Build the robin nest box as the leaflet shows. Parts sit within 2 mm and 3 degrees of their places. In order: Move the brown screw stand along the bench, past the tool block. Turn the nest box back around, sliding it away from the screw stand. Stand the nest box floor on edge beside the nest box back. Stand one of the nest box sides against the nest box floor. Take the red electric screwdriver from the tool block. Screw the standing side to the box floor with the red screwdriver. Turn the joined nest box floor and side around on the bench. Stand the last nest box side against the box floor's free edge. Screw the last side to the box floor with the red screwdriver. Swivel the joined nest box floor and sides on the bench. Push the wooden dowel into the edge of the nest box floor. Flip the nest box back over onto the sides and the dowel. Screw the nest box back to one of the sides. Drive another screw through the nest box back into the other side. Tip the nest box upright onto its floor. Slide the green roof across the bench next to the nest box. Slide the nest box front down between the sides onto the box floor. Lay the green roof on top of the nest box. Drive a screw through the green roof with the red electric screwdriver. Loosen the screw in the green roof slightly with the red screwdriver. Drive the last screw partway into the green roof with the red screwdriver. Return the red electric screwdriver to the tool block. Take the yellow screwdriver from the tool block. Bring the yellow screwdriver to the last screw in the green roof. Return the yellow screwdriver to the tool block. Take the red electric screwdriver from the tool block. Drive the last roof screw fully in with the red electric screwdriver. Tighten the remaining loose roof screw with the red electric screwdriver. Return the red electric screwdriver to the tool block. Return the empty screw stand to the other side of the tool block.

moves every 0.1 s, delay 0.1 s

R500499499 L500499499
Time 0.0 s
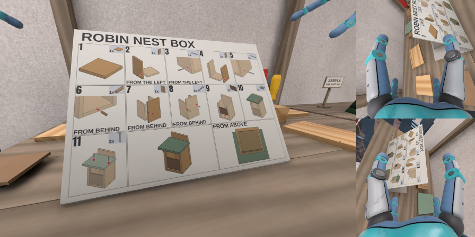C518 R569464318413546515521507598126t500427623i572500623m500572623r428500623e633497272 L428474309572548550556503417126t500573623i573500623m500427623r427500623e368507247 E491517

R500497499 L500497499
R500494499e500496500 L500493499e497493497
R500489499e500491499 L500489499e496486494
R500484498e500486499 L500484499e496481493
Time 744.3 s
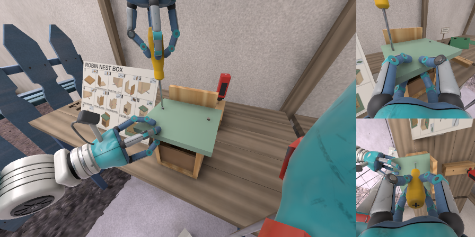C538 R489514324501600501597499522020t500483621i517500621m500517622r483500621e558457345 L487552302583501556541429442017t500518621i519500622m500487623r487500622e406506228 E458538

R502516500
hold
R502516501499498498500
R502516501499494498500
R503516500500492499500
R503515500500491499500
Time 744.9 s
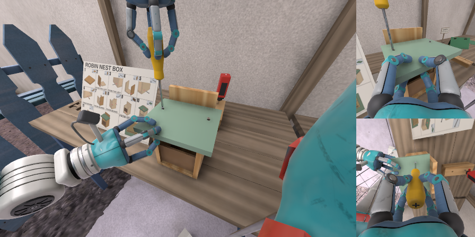C538 R489514324501600501597498526020t500483621i517500621m500517622r483500621e558457345 L487552302583501556541429442017t500518621i519500622m500487623r487500622e406506228 E458538

R504516500500490499500
R503516501499489499500
R502515500499489498500
R502516499500488498500
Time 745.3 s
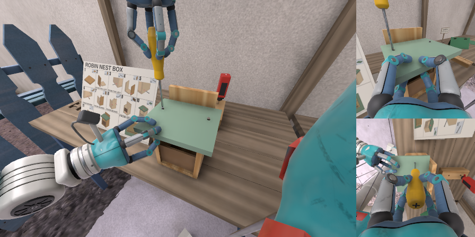C538 R489514324501600501593499537020t500483621i517500621m500517621r483500621e558457345 L487552302582501557541429442017t500518621i519500622m500487623r487500622e406506228 E458538

R503516499500488499500
R504516500499490499500
R503515500499492498500
R502516499500492498500
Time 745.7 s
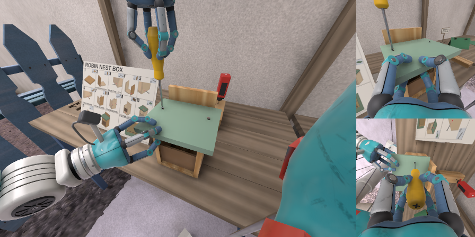C538 R489514324501600501589499546019t500484620i518500621m500517621r483500621e558458345 L487552302582501557541429442017t500518621i519500622m500487623r487500622e406507228 E458538

R503516499500492499500
R504516499499492499500m500455448
R502515500499492498500
R501515500499494499500t500531472m500451447
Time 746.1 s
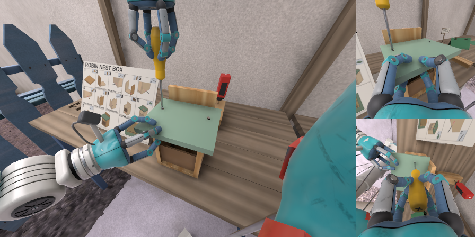C538 R490514324501600502586498552019t500488618i517500621m500520622r483500621e558458345 L487552302582501557541429443017t500518621i519500622m500487623r487500622e406507228 E458538

R500515500499494499500
R502515500499494500500
R502516499500494500500
R501516499500495500500
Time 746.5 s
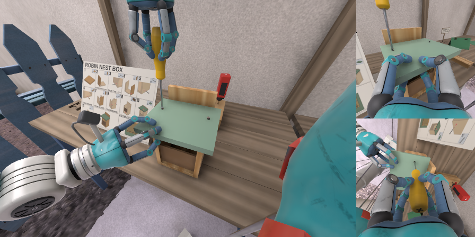C538 R490515324502600501583498556019t500488618i517500621m500521622r483500621e558458345 L487552302582501557541429443017t500518621i519500622m500487623r487500622e406507228 E458538

hold
R501515500499497500500
R501515501499497500500
hold
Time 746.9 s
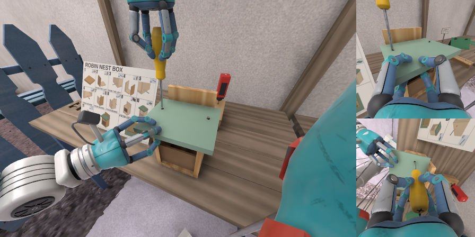C538 R490515324502600502581497558019t500489618i517500621m500521622r483500621e558458345 L487552302582501557541429443017t500518621i519500622m500487623r487500622e406507228 E458538

hold
R500515500499496500500
R500516499500492500500
R501516499500489500500
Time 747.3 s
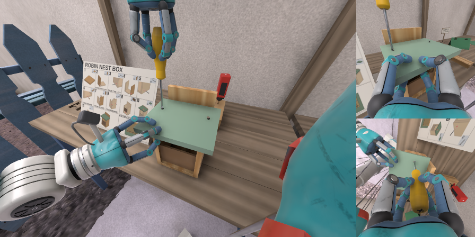C538 R490515324502600501580497560019t500489618i516500621m500522622r483500621e558458345 L487552302582501557541429443017t500518621i519500622m500487623r487500622e406507228 E458538

R501516500499488500500
R501515500499488501500t500528475i456500450m500449445r544500450
R501515499500488501500
R501515499500487501500
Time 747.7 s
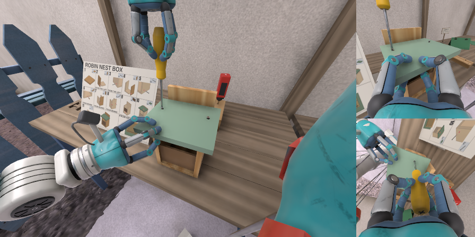C538 R490515324502600502572497569019t500491617i515500620m500524622r484500620e558459345 L487552302582501557541429443017t500518621i519500622m500487623r487500622e406507228 E458538

R499515500499486500500 Lt500465468i454500447m500545442r543500444
R500515500499489500500
hold
hold
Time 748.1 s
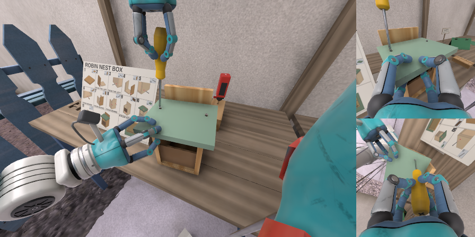C538 R490515324502600502564497577020t500492616i515500620m500525623r484500620e558459345 L487552302582501558541429443017t500517621i519500622m500487623r487500622e406507228 E458538

hold
Rt500526477i457500452
R499511499t500524479m500445443r542500451
R499504498t500516488i460500454m500441441r538500456
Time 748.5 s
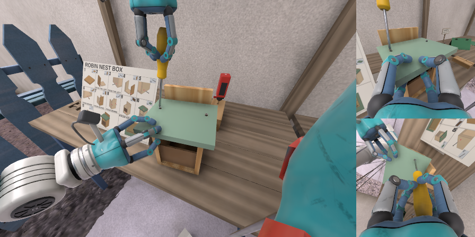C539 R490517324502600502563497578018t500499611i512500619m500531624r490500618e558460345 L487552302582501558541429443017t500517621i519500622m500487623r487500622e406507227 E458538

R500502499i465500459
hold
hold
R500502499500499501500
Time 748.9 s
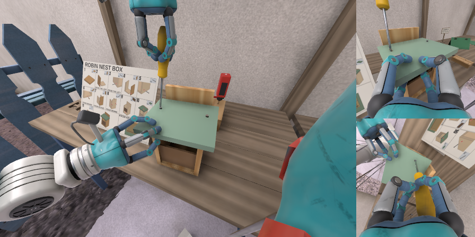C539 R490516324502600502561497579018t500501610i507500617m500532624r492500618e558460345 L487552302582501557541429443017t500517621i519500622m500487623r487500622e406506228 E458538

hold
Rt500515487i465500458m500440440
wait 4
R501498500
R500496500
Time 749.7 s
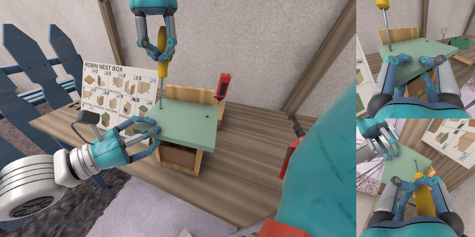C539 R490516324502600502560497580018t500501610i507500617m500532624r492500618e558460345 L487552302582501557541429442017t500517621i519500622m500487623r487500622e406506228 E458538

R499492500
R499489499
R501489499
R501492499
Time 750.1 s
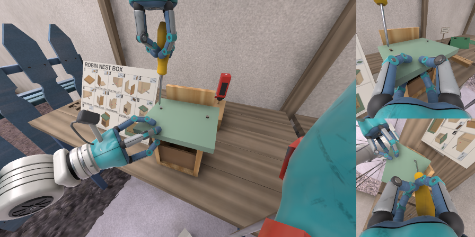C539 R490514324502600502560498580018t500501610i507500618m500532624r492500618e559458344 L487552302583502556541429442017t500517621i519500622m500487623r487500622e406506228 E458538

R501495499
hold
hold
hold
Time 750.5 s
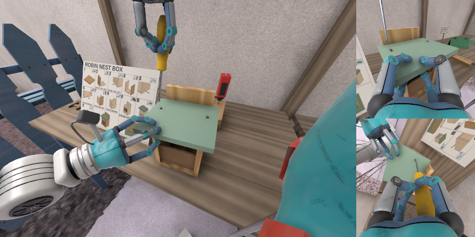C539 R490512324501600502560498580018t500501610i507500618m500532624r492500618e559458344 L487552302583502556541429442017t500517621i519500622m500487623r487500622e406506228 E458538

R501493499
R501485499501500499500
R502476500502499498500
R505471502502499497500
R513470509502499496500
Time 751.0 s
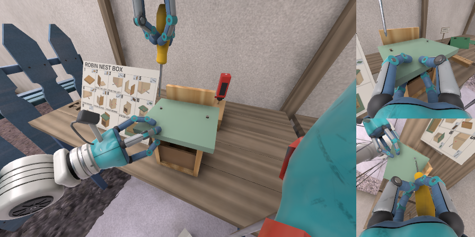C539 R490507324503600503560496580018t500501610i507500618m500532624r492500618e558455344 L487552302583502556541429442017t500517621i519500622m500487623r487500622e406506228 E458538

R522473515503498496500
R532481521503498496500
R540490526503498496500
R543496529503499496500
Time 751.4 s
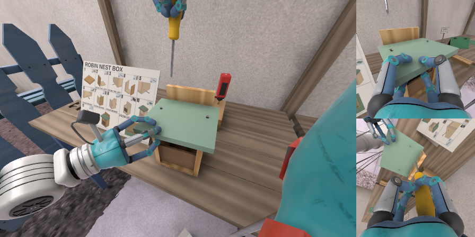C539 R502496332509599507557489581018t500501610i507500618m500532624r492500618e570449342 L487552302583502556541429442017t500517621i519500622m500487623r487500622e406506228 E458538

R544499530503499496500
R542504529503499496500e539497488
R541509529502499497500
R541515528
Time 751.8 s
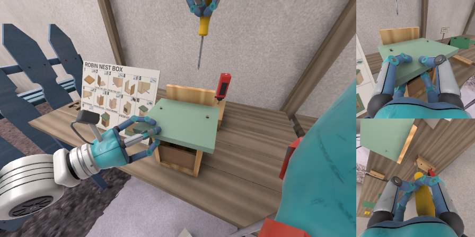C539 R518496343514598511555483581018t500501610i507500618m500532624r492500618e583449338 L487552302583502556541429442017t500517621i519500622m500487623r487500622e406506228 E458538

R540520527501500499500
R538523526
R535524524
R529526520
